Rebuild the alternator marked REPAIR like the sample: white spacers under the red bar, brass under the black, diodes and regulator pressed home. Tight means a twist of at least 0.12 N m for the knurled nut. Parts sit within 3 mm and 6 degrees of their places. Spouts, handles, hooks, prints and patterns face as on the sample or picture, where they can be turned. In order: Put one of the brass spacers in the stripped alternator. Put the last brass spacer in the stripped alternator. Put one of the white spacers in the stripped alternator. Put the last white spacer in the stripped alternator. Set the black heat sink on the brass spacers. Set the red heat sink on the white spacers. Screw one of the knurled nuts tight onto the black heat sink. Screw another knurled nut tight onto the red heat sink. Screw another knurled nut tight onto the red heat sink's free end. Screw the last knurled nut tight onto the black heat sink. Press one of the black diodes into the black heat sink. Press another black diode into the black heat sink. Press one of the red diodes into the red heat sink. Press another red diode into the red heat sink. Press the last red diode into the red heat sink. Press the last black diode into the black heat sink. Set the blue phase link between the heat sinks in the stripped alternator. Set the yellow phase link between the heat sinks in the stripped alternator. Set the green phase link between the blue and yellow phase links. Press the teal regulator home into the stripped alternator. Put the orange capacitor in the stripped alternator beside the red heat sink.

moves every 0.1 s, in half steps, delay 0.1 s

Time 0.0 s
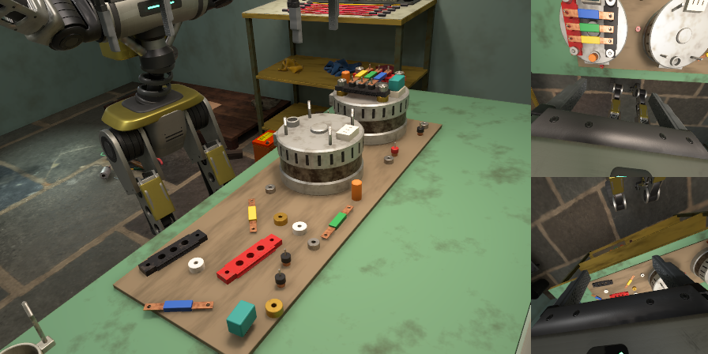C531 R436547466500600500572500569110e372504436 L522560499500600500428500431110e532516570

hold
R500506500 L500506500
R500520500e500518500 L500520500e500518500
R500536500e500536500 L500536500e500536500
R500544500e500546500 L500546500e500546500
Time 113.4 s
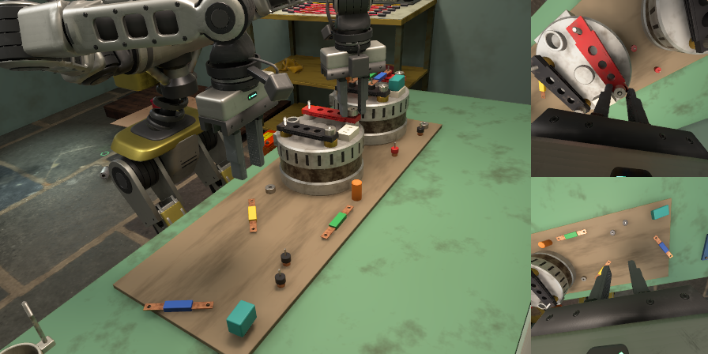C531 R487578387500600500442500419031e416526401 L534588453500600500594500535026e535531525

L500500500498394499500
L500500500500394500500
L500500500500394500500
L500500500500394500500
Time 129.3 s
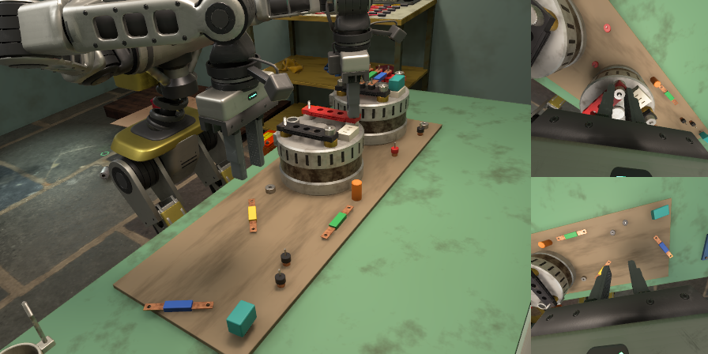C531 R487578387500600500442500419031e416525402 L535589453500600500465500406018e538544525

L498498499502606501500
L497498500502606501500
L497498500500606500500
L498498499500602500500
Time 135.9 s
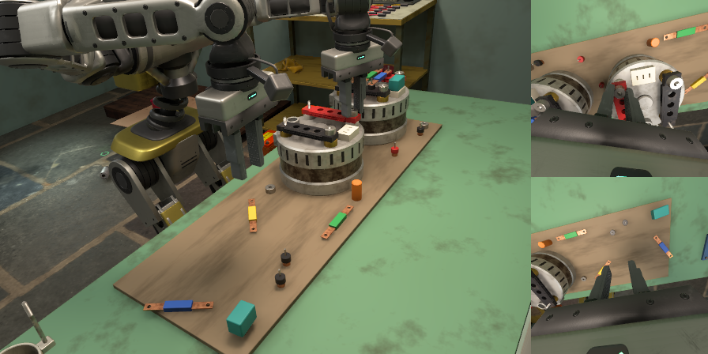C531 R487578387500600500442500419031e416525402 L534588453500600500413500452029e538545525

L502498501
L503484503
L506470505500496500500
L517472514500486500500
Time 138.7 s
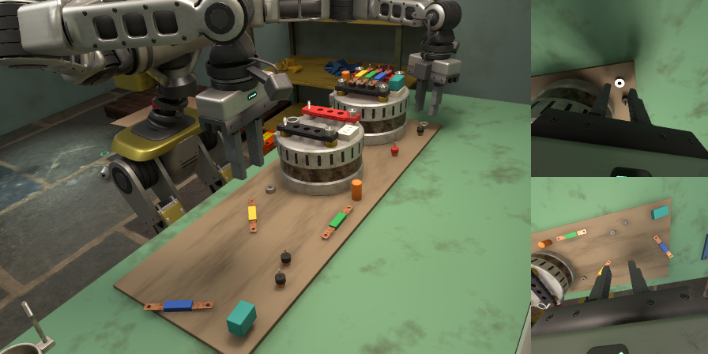C531 R487578387500600500442500419031e416525402 L584613496490599494552500414031e547556557

L500532500
L500530500
L501524498
L501514498
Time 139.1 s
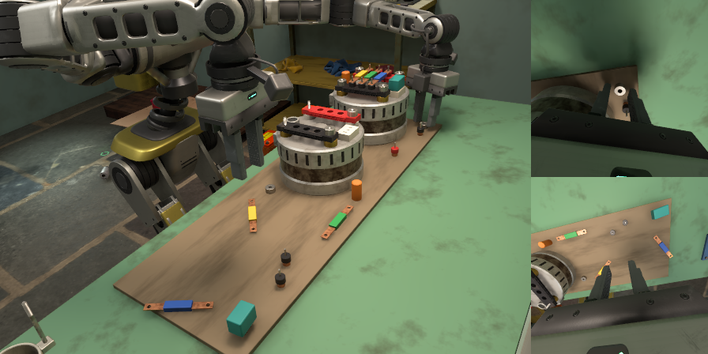C531 R487578387500600500442500419031e416525402 L584619496490599494552500414031e547559557

hold
hold
L499500502500500500483
hold
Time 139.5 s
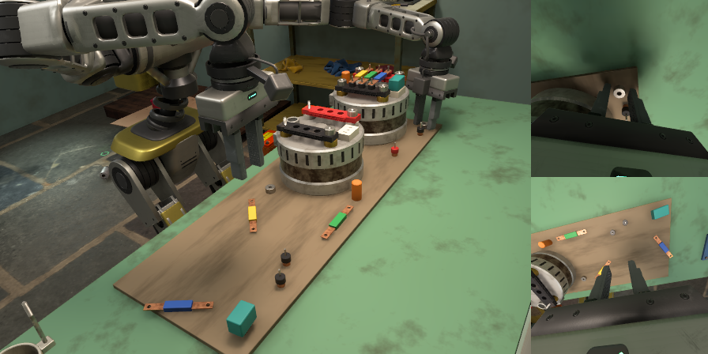C531 R487578387500600500442500419031e416525402 L584620496490599494552500414020e547559557

hold
hold
L500500500500500500493
hold
L500500500500500500504
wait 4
L500480500
L500458500500498500500
L498432499500490500500
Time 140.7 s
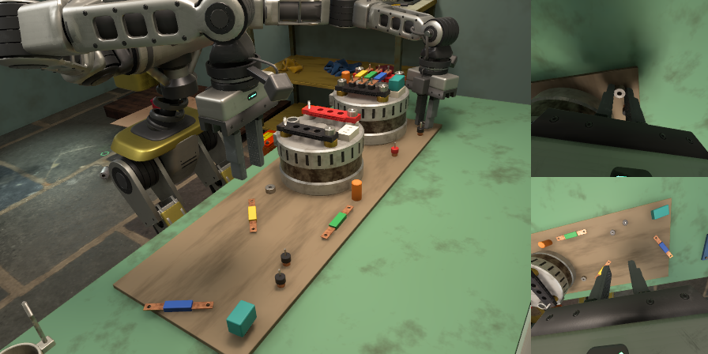C531 R487578387500600500442500419031e416525402 L584617496490599494552500414019e547558557

L497416497500478500500
L492414494500454500500
L488420493499430502500
L485422493499418502500
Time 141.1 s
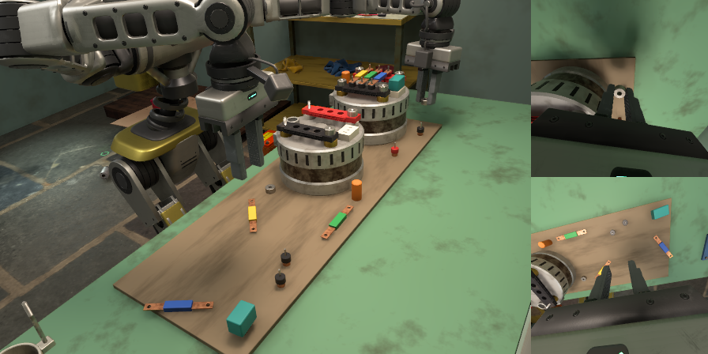C531 R487578387500600500442500419031e416525402 L583600495492599491572500430019e547550560

L484424492500418500500
L478430489500420500500
L472440487500424500500e496466507
L457458483500424500500
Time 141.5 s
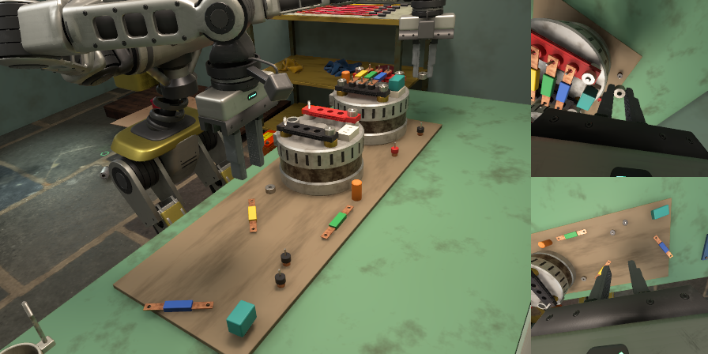C531 R487578387500600500442500419031e416525402 L579584493499599488599499484019e546543562

L442474476500422500500
L433486471499420502500
L430488471499418502500
L429490473499416502500
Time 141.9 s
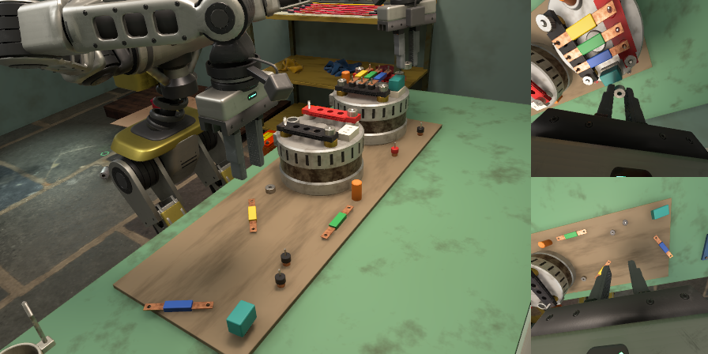C531 R487578387500600500442500419031e416525402 L566579488505599489591500541019e546540561

L429492473500416503500
L428498472502416501500
L426502473500416500500
L426504473500416500500e493480458
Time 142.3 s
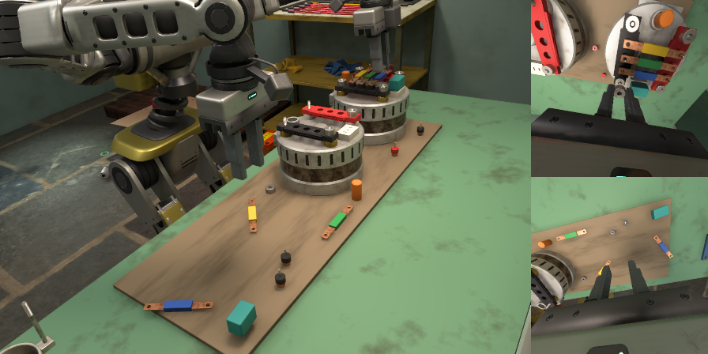C531 R487578387500600500442500419031e416525402 L550577482511599494551499586019e545537554

L428504474499416502500e490478453
L426504473499416502500
L426506473500416500500
L426506473500416500500
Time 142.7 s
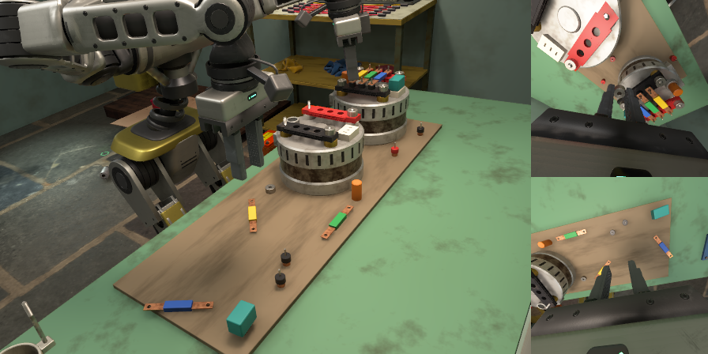C531 R487578387500600500442500419031e416525402 L534578476512599501491500600019e543533543

L426506473499418502500
L428506474499420502500e475472451
L434506477500426500500e471464456
L456512484500450500500e482480472
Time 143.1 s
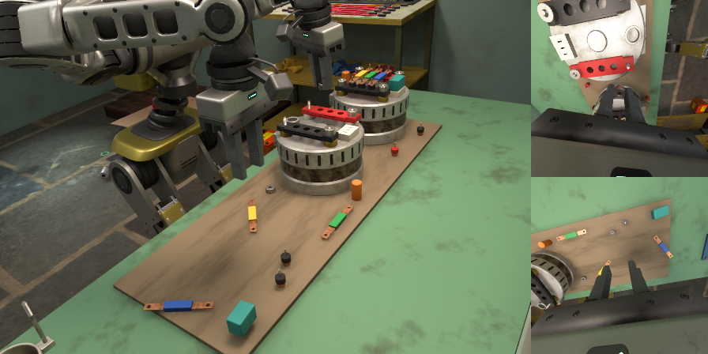C531 R487578387500600500442500419031e416525402 L519580470509599508436500577019e538528532

L478518492499474502500
L493514496499490502500
hold
hold
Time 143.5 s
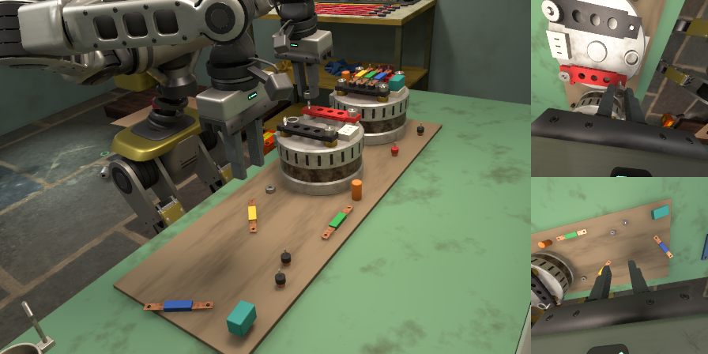C531 R487578387500600500442500419031e416525402 L514583468507599509423500564019e537528530

hold
L502508501
L502516501
L500518500
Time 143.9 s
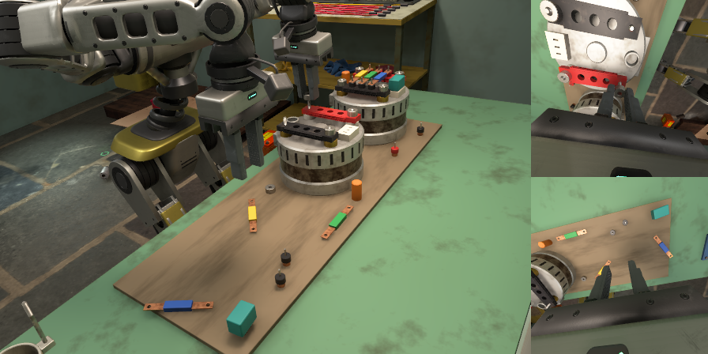C531 R487578387500600500442500419031e416525402 L514584468508599509423500564019e537529530

L500516500
L500516500
L500514500
L500508500
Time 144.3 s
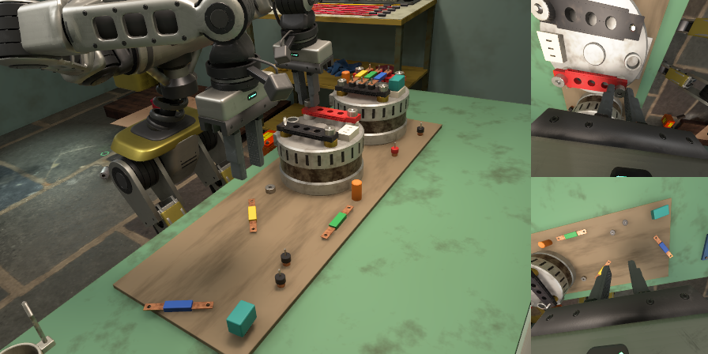C531 R487578387500600500442500419031e416525402 L514587468507599509423500564019e538530530

L500506500
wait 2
L500506500500500500510
L500506500500500500507
hold
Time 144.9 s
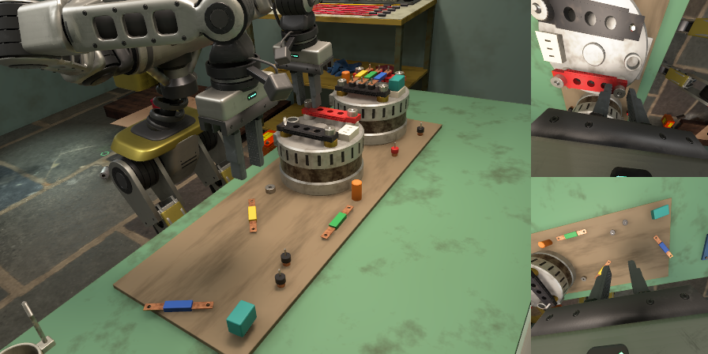C531 R487578387500600500442500419031e416525402 L514588468507599509423500564027e538531530

hold
L500498500495500503500
L500498500485500511500
L500500500483496514500
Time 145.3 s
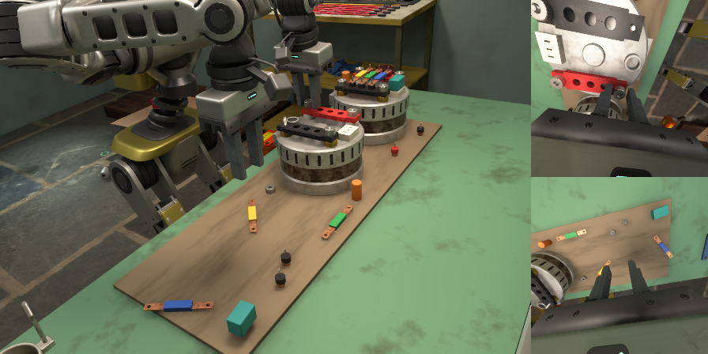C531 R487578387500600500442500419031e416525402 L514588468504600504423500564026e539532533

L500500500491492508500
L498500499497492503500
hold
hold
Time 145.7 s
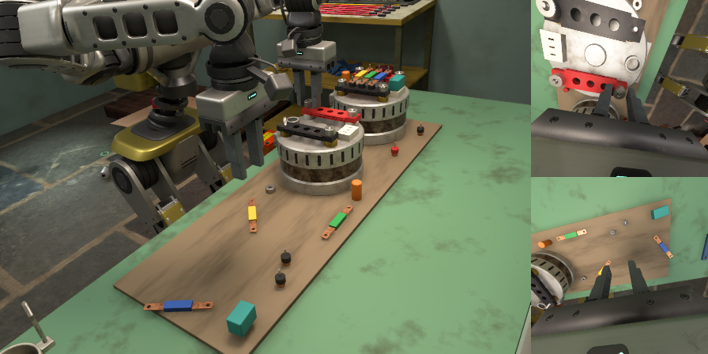C531 R487578387500600500442500419031e416525402 L514588468500600500420500561026e540533536

L500502500500500500488
hold
L500500500
hold
L500500500501500498493
hold
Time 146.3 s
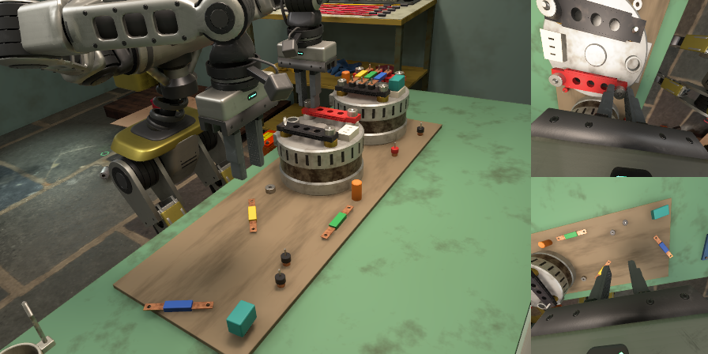C531 R487578387500600500442500419031e416525402 L514588468500600500420500560019e540533535

hold
L500500500500544500500
L500500500500588500500
L500500500500606500500
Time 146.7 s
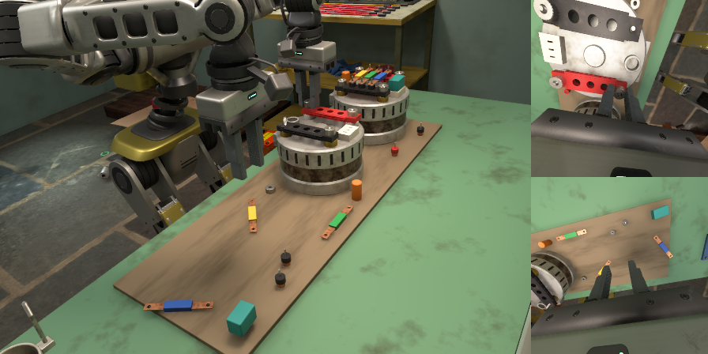C531 R487578387500600500442500419031e416525402 L514588468500600500443500582019e541534535

L500500500500608500500
L500500500500608500500
L500500500500606500500
L500500500500606500500
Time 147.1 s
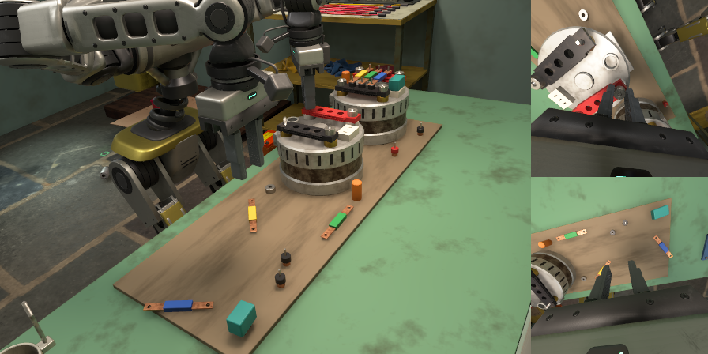C531 R487578387500600500442500419031e416525402 L514588468500600500510500599019e541537535

L500500500500608500500
L500500500500608500500
L500500500500606500500
L500500500500606500500e502504501
